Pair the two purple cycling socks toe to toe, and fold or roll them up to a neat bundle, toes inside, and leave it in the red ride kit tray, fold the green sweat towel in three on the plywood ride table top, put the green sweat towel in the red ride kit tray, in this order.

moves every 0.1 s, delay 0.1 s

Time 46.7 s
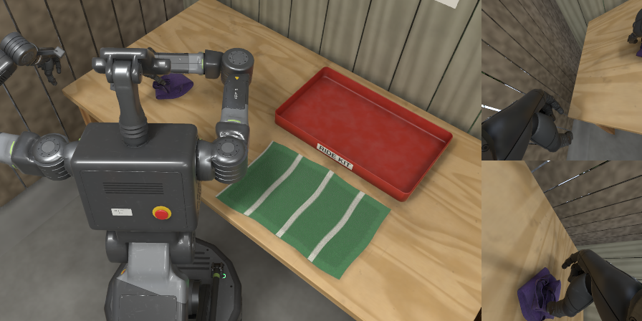C553 R426770550540588524450500586049t515503624i515590625m506543574r490540566l479540559e498735514 L348758532500600500498500400024t515480624i515427625m507456574r490460566l479461559e298734451

R512491506488500522500
R513493506487500522500
R514494506488500521500
R514497507489500519500
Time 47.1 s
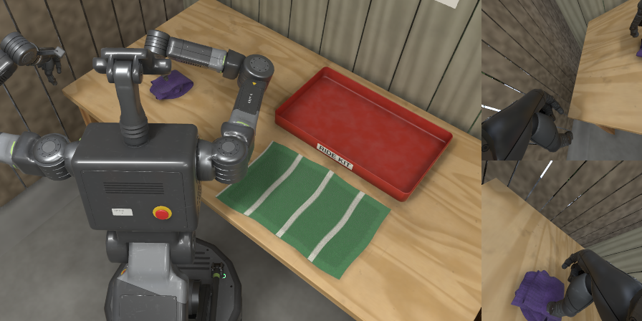C553 R429768552512599507450500586049t515503624i515590625m506543574r490540566l479540559e511741511 L348758532500600500498500400024t515480624i515427625m507456574r490460566l479461559e298734451

R513503506492500513500
R511507505496500507500
R507506503
hold
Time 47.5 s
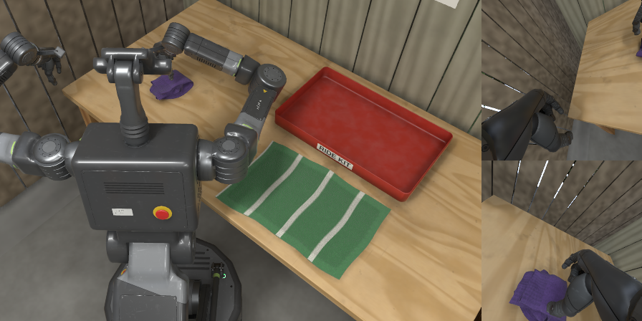C553 R433770554500600500450500586049t515503624i515590625m506543574r490540566l479540559e517746509 L348758532500600500498500400024t515480624i515427625m507456574r490460566l479461559e297734451

hold
hold
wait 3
R502507496
R503515493
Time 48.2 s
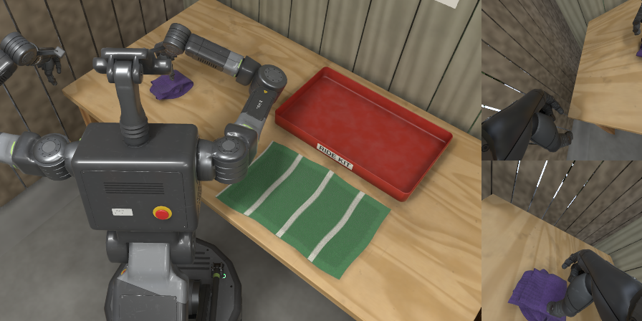C553 R433771554500600501450500586049t515503624i515590625m506543574r490540566l479540559e517746509 L348758532500600500498500400024t515480624i515427625m507456574r490460566l479461559e298734451

R505524490499501500500
R505526490
R504525492
R502520495
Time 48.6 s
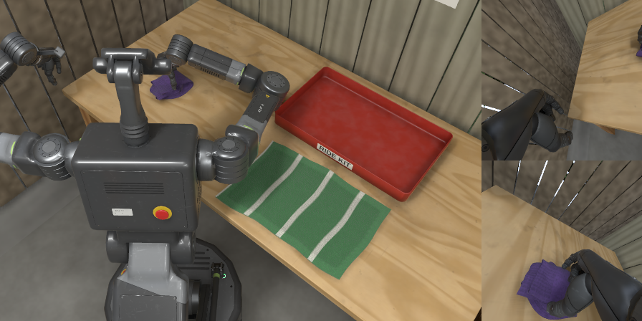C553 R434780551500600500450500587049t515503624i515590625m506543574r490540566l479540559e520751507 L348758532500600500498500400024t515480624i515427625m507456574r490460566l479461559e298734451

R501516497e503506497
R501513498
R501507499
hold
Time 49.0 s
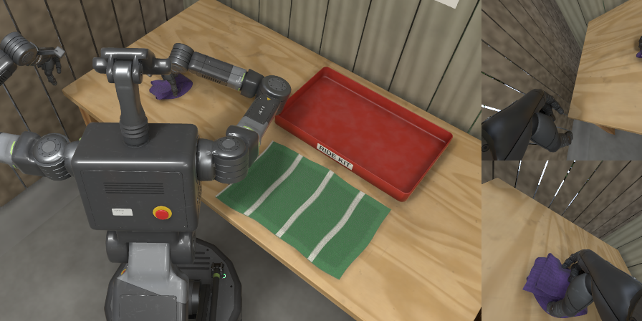C553 R434785550500600501450499587049t515503624i515590625m506543574r490540566l479540559e521754506 L348758532500600500498500400024t515480624i515427625m507456574r490460566l479461559e297734451

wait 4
Ri501500501
Rt500501500i501498501
Rt500505500i501494500
Ri500496500
Rt500505500i500495500
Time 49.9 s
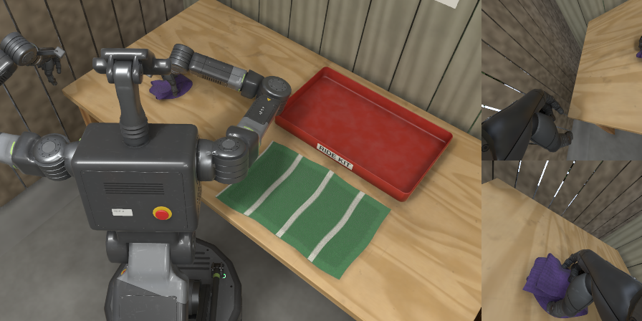C553 R434786550499600501450499587046t515505624i515589625m506543574r490540566l479540559e521754506 L348758532500600500498500400024t515480624i515427625m507456574r490460566l479461559e298734451

Rt500505500i500494500
R502503498
Rt500504500i501493500
Rt500504500i501493501
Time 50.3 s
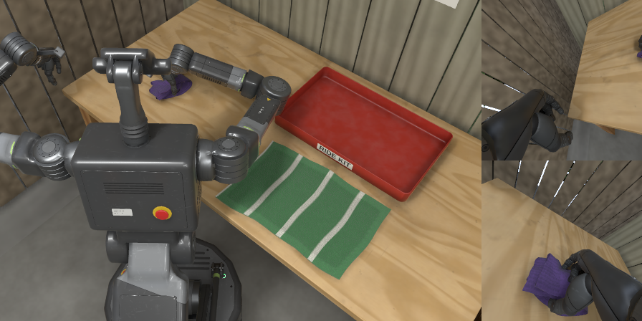C553 R434786550499600501450499587040t515510624i515587625m506543574r490540566l479540559e521754506 L348758532500600500498500400024t515480624i515427625m507456574r490460566l479461559e298734451

Rt500504500i500493501
hold
Rt500503500i500499500
Rt500503500
Rt500503500
Rt500503500
Rt500504500
hold
Rt500503500
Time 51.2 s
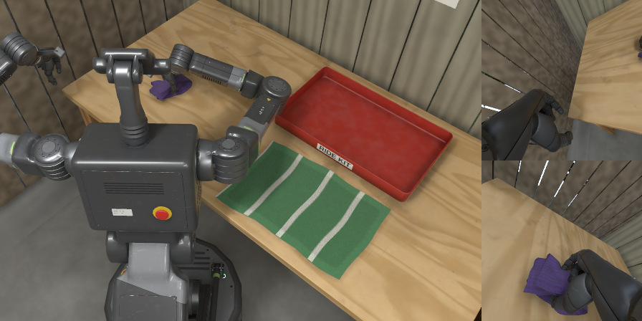C553 R434786550499600501450499587032t515517624i515585625m506543574r490540566l479540559e521754506 L348758532500600500498500400024t515480624i515427625m507456574r490460566l479461559e298734451

Rt500503500
Rt500503500
Rt500503500
Rt500503500
Rt500503500
Rt500504500
hold
Rt500504500
Rt500504500
Rt500504500
Rt500505500
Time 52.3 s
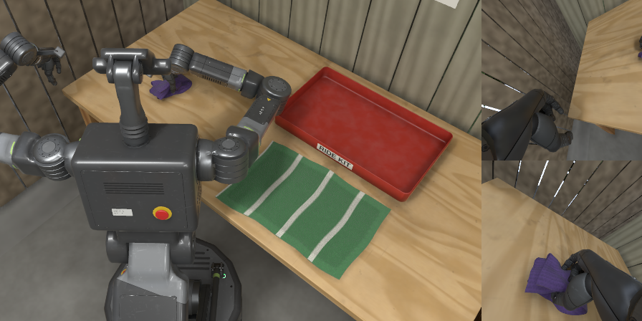C553 R434786550500600501450499587026t515524625i515585625m506543574r490540566l479540559e521754506 L348758532500600500498500400024t515480624i515427625m507456574r490460566l479461559e298734451

hold
Rt500505499
Rt500506499
hold
hold
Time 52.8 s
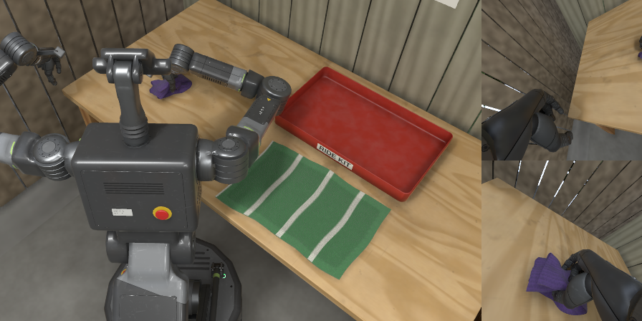C553 R434786550500600501450499587021t515529624i515585625m506543574r490540566l479540559e521754506 L348758532500600500498500400024t515480624i515427625m507456574r490460566l479461559e298734451

hold
Rt500503500
hold
Rt500503500
Rt500504500
hold
Rt500505500
Rt500506499
hold
Rt501506499
hold
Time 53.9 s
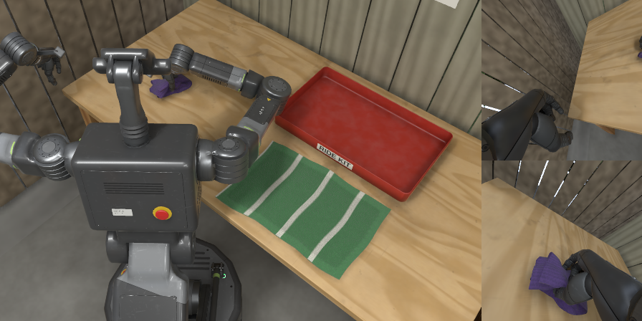C553 R434786550500600501450499587016t514534625i515586625m506543574r490540566l479540559e521754506 L348758532500600500498500400024t515480624i515427625m507456574r490460566l479461559e298734451

hold
Rt500505500
hold
Rt500506499
Rt501504499i501497501
Rt502515495i501485500m500500498r500500499l500500499
Rt503524490i502474497m500500497r500500497l500500497
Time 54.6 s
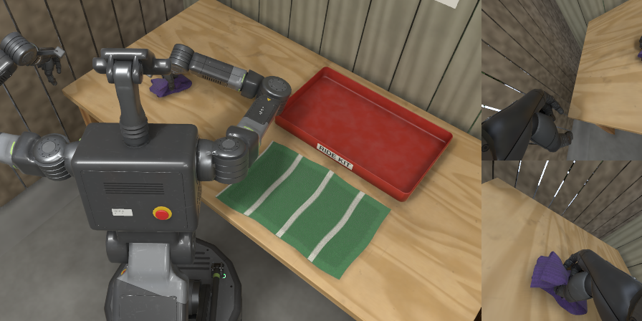C553 R434786550500600501450499587013t514536625i515585625m506543574r490540566l479540559e521754506 L348758532500600500498500400024t515480624i515427625m507456574r490460566l479461559e298734451

Rt504529486i503469494m500500497
R501501498t503525488i503473494m500500497r500500497
R501500498m500500497r500500497l501501498
R501499498m500500497l501501498
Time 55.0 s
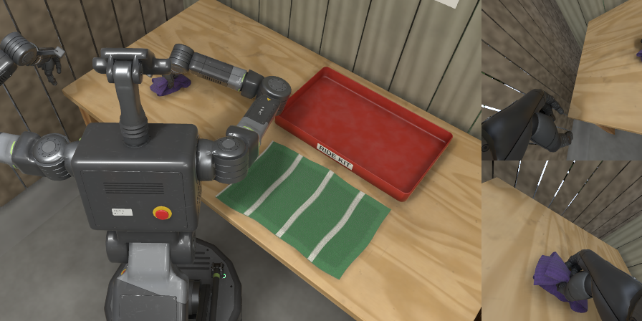C553 R434786550500600500450500587000t514545622i515574624m506545571r490540562l479540556e521754506 L348758532500600500498500400024t515480624i515427625m507456574r490460566l479461559e298734451

R501498498t504524489m500500497r500500497l501501498
R501497498i503477494m500500497r500501497l500500498
R501490498t504524489m500500497l500500498
R501481498t504525488i503476493m500500497r500501497l500500498
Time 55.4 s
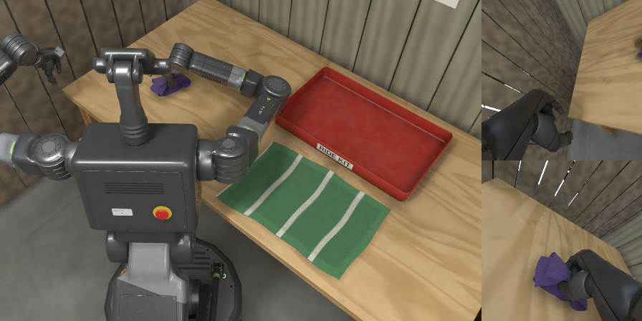C553 R435785550500600500450500587000t514546623i516574625m506546568r490541559l479541554e521753506 L348758532500600500498500400024t515480624i515427625m507456574r490460566l479461559e297734451

R503469495m500500497l500501498
R506461489i502475493r500501498
R508460487
R508466486m500499498r499501499
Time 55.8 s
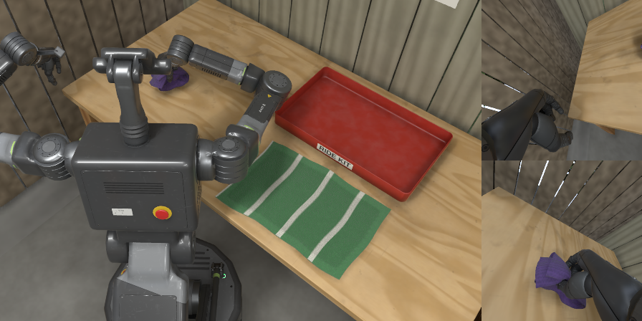C553 R436773548500600500450500587000t514547623i516574625m506547565r490542557l478541551e522747507 L348758532500600500498500400024t515480624i515427625m507456574r490460566l479461559e297734451

R506478491t504525488r499501499
R504489495 L501499500
Rm500499499
Rr500501500
